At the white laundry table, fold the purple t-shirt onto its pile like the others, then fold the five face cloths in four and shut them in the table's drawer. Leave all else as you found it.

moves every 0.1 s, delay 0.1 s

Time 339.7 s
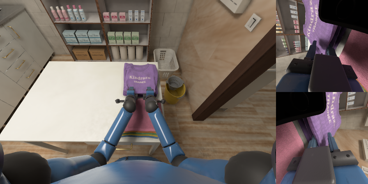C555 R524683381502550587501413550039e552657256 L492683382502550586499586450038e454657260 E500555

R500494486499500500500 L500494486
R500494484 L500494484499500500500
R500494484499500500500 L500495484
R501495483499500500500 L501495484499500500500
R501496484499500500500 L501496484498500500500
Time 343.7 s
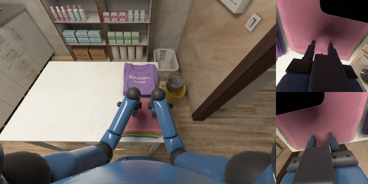C555 R530692338500600501505499600046e551656264 L497692340500600500495500400045e461654272 E500555

R500504500499500500500 L500504500
R500504500 L500504500
hold
R500501500 L500501500
hold
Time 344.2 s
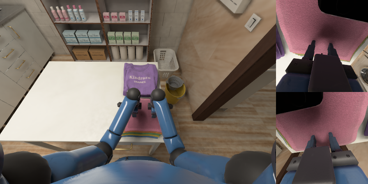C555 R530693338500600500505500600046e551656264 L497693340500600500495500400045e460654272 E500555

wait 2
R500501499 L500501500
R500502499 L500502499
R500502499 L500503499
R500502499
hold
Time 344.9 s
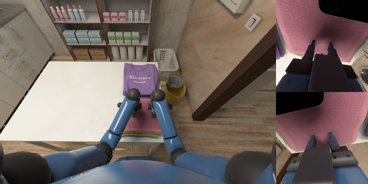C555 R530694338500600500505500600046e551656264 L497694340500600500495500400045e460654272 E500555

hold
R500501500
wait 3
R500500499500500500495 L500501499500500500496
hold
hold
R500501500
hold
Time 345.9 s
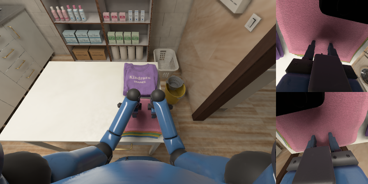C555 R530694338500600500505500600041e551656264 L497694340500600500495500400041e460654271 E500555

L500500500500500500497
hold
hold
R500500500500500500494 L499501501500500500496
hold
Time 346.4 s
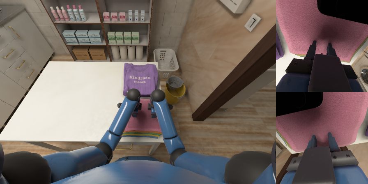C555 R530694338500600500505500600041e551656264 L497694340500600500494500400035e460654271 E500555

L500500500
hold
hold
hold
R500501500500500500494 L500501500500500500494
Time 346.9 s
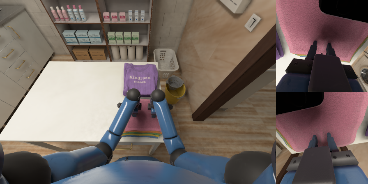C555 R530694338500600500505500600035e551656264 L497694340500600500494500400035e460654271 E500555

hold
hold
hold
hold
hold
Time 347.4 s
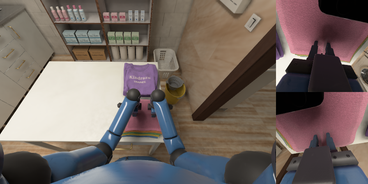C555 R530694338500600500505500600029e551656264 L497694340500600500494500400029e460654271 E500555

R500500500500500500494 L500500500500500500494
hold
hold
hold
hold
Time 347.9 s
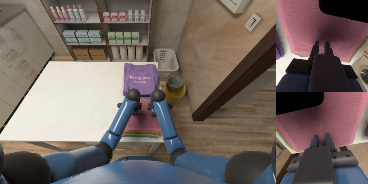C555 R530694338500600500505500600024e551656264 L497694340500600500494500400023e460654271 E500555

R500501500500500500497
R500501500500500500494 L500501500500500500494
hold
R500500500500500500497
hold
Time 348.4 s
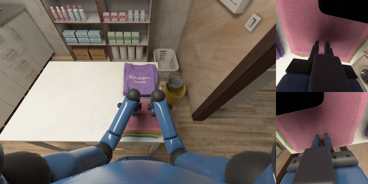C555 R530694338500600500505500600016e551656264 L497694340500600500494500400018e460654271 E500555

hold
hold
R500501500500500500496 L500500500500500500494
hold
R500501500500500500495 L500500500500500500495
hold
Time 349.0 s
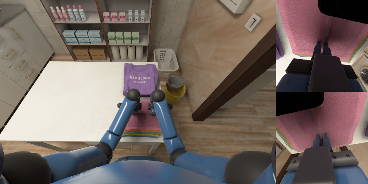C555 R530694338500600500505500600010e551656264 L497694340500600500494500400010e460654271 E500555

R500500500500500500495 L499501500500500500495
R501500500500500500495 L499501501500500500495
hold
R500501500 L500500500
hold
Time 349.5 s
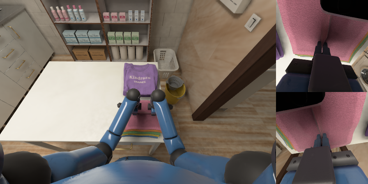C555 R530694338500600500505500600008e551656264 L497694340500600500494500400009e460654271 E500555

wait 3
R501499500 L500499500
R501497500501500500500 L500497500502500500500
R500495500503500500500 L499495500503500500500
R500493499504500500500 L499492500504500500500
R500490499505500500500 L500490499504500500500
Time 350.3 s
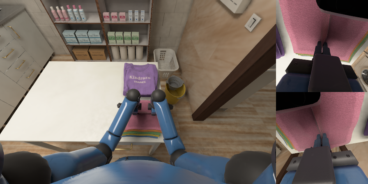C555 R530693338500600503505497600008e551656262 L497693340501600503495503400009e460654270 E500555

R500489500505500499500 L500489499505500500500
R501489500505500499500 L500488500505500500500
R501488499505500500500 L500488500506500500500
R500487499506500500500 L500488500507500500500
R500486500508500499500 L500487500507500500500
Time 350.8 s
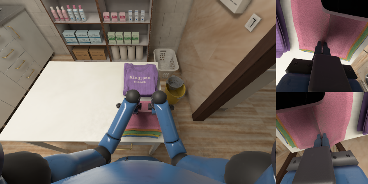C555 R530686338500599512505488599008e552657258 L497686339501599513495513401009e458655266 E500555

R500485500509500499500 L500485500508500500500
R500484500510500500500 L500484500510500500500
R500485501510500500500 L500484500510500500500
R500486500508500499500 L500485500508500500500
R500489500506500499500 L499489500506500500500
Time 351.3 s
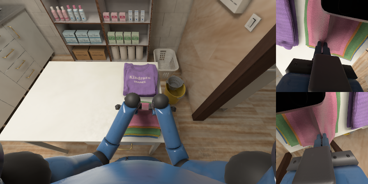C555 R530678338501596529505471596008e553658253 L497678340501596529495529404009e457656262 E500555

R500493500505500500500 L499493500505500500500
R500497500 L500496500
hold
L500500500
hold
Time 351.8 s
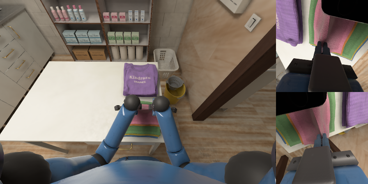C555 R530676338502594534505466594008e554658251 L497676340502594534495534406009e456657261 E500555

hold
R500499500
hold
R500500500
R501503500499500500500 L500502500499500500500
R501505500497500500500 L500505500497500500500
R500508500495500500500 L500508500495500500500
R500510500493500500500 L499510500493500500500
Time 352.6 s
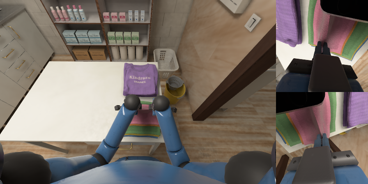C555 R530677338501595531505469595008e553658253 L497677340502595531495531405009e457656262 E500555

R500512500492500500500 L499512500492500500500
R500512500492500500500 L500512500492500500500
R500512499493500500500 L500511500493500501500
R501510500494500500500 L500510500493500501500
R501508500494500500500 L500509499494500500500
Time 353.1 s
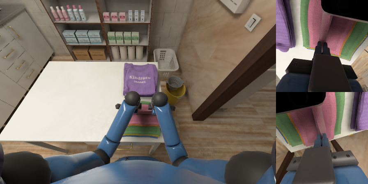C555 R530684338501598517505483598007e552657258 L497684340501598517495517402009e459655266 E500555

R500508500494500500500 L500508500495500500500
R500508500494500500500 L500508500495500500500
R500508500495500500500 L500508500494500500500
R500508499495500500500 L499508500494500500500
R500508499495500500500 L499507500495500500500
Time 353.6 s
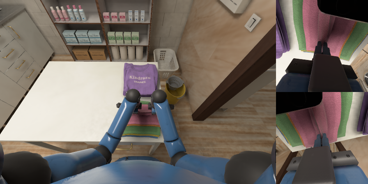C555 R530688338501600507505493600007e551656262 L497688340501600507495507400009e460654270 E500555

R500506500496500500500 L500506500496500501500
R501505500497500500500 L500505500497500501500
R501504501497500500500 L500504500498500500500
R500504501 L499503500
hold
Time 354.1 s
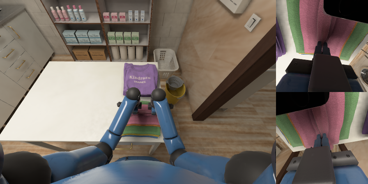C555 R530691338500600501505499600007e550656265 L497691340501600501495501400008e460654272 E500555

R501502500
R501502500
hold
R500501500
R501499500502500500500 L499498500502500501500
R501496501504500500500 L500495500504500501500
R501492500507500499500 L500492500506500500500
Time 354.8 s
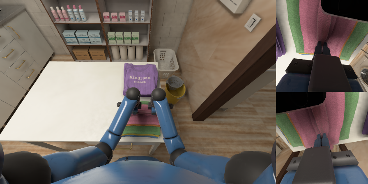C555 R530690338500600502505498600007e551656263 L497690340500600503495503400009e460654271 E500555

R500488500508500499500 L499488500508500500500
R500487500508500499500 L500487500509500500500
R500487500508500500500 L500487500508500500500
R500487500508500500500 L500486500507500499500
R500487500507500500500 L500486500507500500500
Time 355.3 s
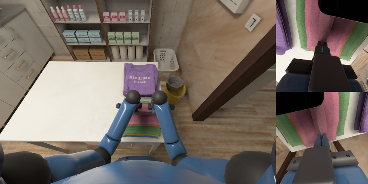C555 R530684338501599517505483598007e552657258 L497684340501599517495517402009e458655266 E500555

R500487500507500499500 L500487500507500500500
R500488500506501499500 L500488500506500500500
R500491500505500500500 L500491500505500500500
R500494500503500500500 L500494500503500500508
hold
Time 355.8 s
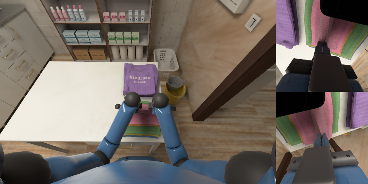C555 R530678338501596527505473596007e553657255 L497678340501596527495527404009e457656263 E500555

R500499500501500500506 L500500500500500500510
L500500500500500500505
R501500500500500500500
hold
R500499500
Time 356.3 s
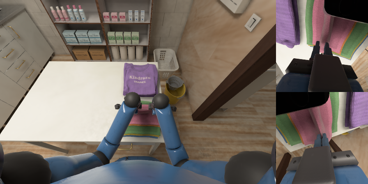C555 R530677338501596528505472596013e553657254 L497677340501596527495527404014e457656263 E500555

hold
hold
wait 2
R500499500 L500499500
hold
R500498500 L500499500
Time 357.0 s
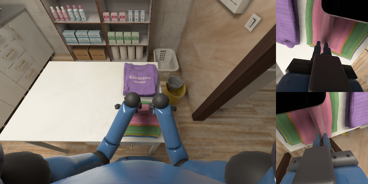C555 R530677338501596528505472596013e553657255 L497677340501596527495528404014e457656263 E500555

hold
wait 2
R500500499500500500493
R500500499500500500493
R500500500500500500493
hold
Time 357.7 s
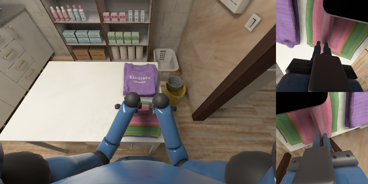C555 R530677338501596528505472596008e553657255 L497677340501596527495528404014e457656263 E500555

hold
hold
hold
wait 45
R500498500501500500500
R500496500503500500500
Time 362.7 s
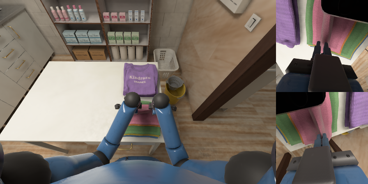C555 R530677338501596528505472596007e553657255 L497677340501596527495528404014e458656263 E500555

R500493499504500500500 L500499499
R500490499506500500500
R500488500507500499500
R500488500507500499500
R500489500507500500500
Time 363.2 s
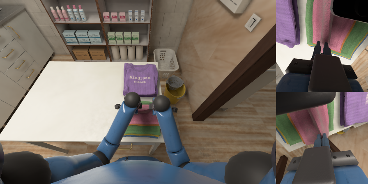C555 R530671338502592538505462592007e554658251 L497677339501596528495528404014e457656263 E500555

R500490500507500500500
R500493500505500500500
R500495500503500500500
hold
hold
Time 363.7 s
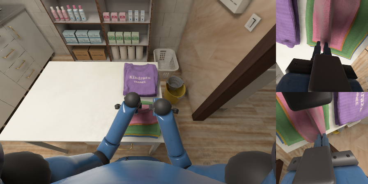C555 R530668338502589545505455589007e555658248 L497677339501596527495528404014e457656263 E500555

hold
R500499500
hold
R500500500 L500500500500500500512
R501502500499500500500 L500501500499500500500
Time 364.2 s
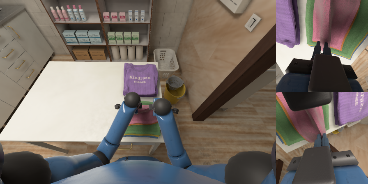C555 R530668338502589545505455589007e555658249 L497677339501596527495528404014e457656263 E500555

R502505500497500500500 L500502500498500500534
R503507500496500500500 L501503500497500500500
R503508500495500500500 L501504500496500500534
R503509500495500500500 L501504500495500500500
R503509500495500500500 L501505499495500500500
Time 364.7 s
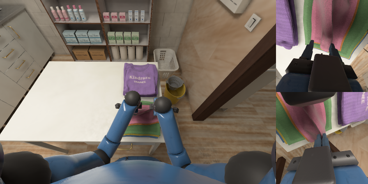C555 R531672338502592538505462592007e554658250 L497679339501598521495521402060e459655266 E500555

R503508499495500500500 L500507499495500500500
R502507499496500500500 L500508500495500500500
R502507500496500500500 L500509500494500500500
R502507500496500501500 L500510500494500501500
R502506500496500501500 L500511500495500501500
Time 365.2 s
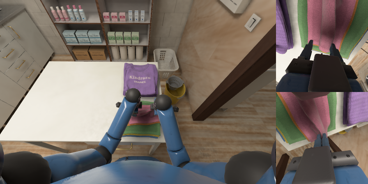C555 R533677338502595530505470595007e554658253 L498684339500599511495511401060e460655269 E500555

R502506500497500500500 L500511500495500500500
R502505500497500500500 L500510500495500500500
R501504499 L500508500496500500500
R501503500498500500500 L500507499497500500500
R501503500 L500506499497500500500
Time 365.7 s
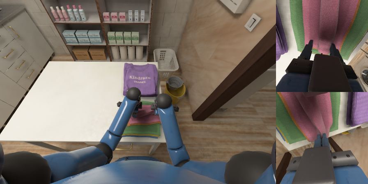C555 R534679338501597525505474597007e553658254 L498689339500600502495502400060e460654271 E500555

R500502500499500500500 L500504500
L500503500499500500500
hold
hold
hold
R501498500 L500497499501500500503
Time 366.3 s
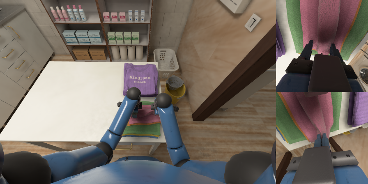C555 R534680338501597525505475597007e553658254 L498690339500600500495500400060e461654272 E500555

R501497501501500500500 L500495499503500500508
R500495502503500500500 L500492498505500500500
R500493502504500499500 L499490497507500500510
R500491502505500499500 L500490497507500500500
R500491503505500500500 L500491498505500500500
